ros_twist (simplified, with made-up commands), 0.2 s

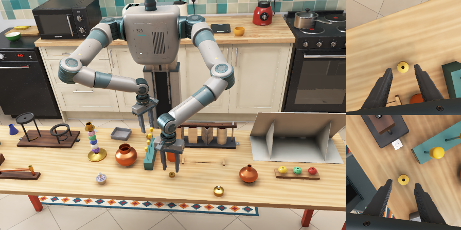R 418 -10 70, 1 2 -100, 79 -61 -1, 50. L 699 150 55, 0 0 -100, -17 -99 0, 50. Base. Camera 1675 326 1049, -81 -12 -57, -11 99 -6

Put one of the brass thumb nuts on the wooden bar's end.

right_twist: {linear: {x: -0.002, y: -0.001, z: -0.032}, angular: {x: -0.02, y: 0.02, z: -0.05}}
right_gripper: {position: 0.050}
left_twist: {linear: {x: 0.000, y: 0.002, z: 0.000}, angular: {x: 0.00, y: 0.00, z: 0.00}}
left_gripper: {position: 0.049}
cmd_vel: {linear: {x: 0.000, y: 0.000}, angular: {z: 0.00}}
